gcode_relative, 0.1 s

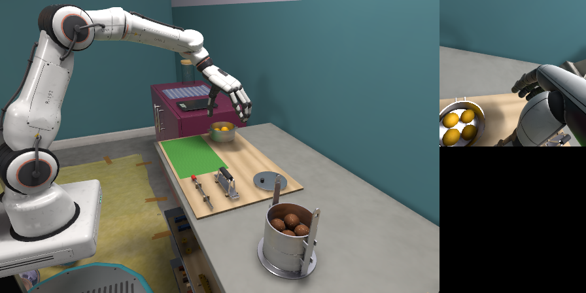R 681 240 147, 0 0 -100, 82 -57 0, 122, tips 21 -5 177, 30 138 178, 5 138 178, -18 138 173, -38 136 151. Base. Camera 348 -704 508, 27 85 -45, 95 -30 0

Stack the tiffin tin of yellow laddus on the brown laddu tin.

G91 G1 X2.2 Y20.7 Z-6.2 A-0.2 B-0.1 C-3.0 S121.3
